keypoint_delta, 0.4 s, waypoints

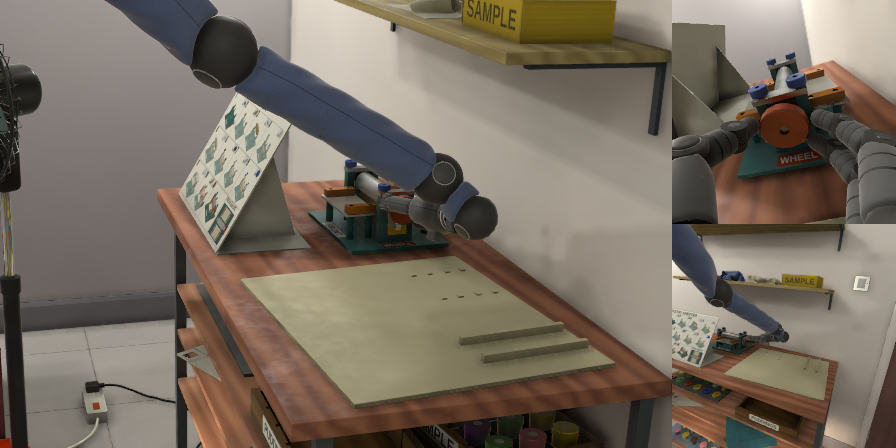R 157 613 2037, -39 23 89, 89 34 30, 58, tips 0 -40 177, 15 40 178, -15 40 179. Base. Camera 1464, 1 30 95, 100 -4 0

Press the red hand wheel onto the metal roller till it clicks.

R502500498490497494506504502t500495500i500504500m500504500 B500500500
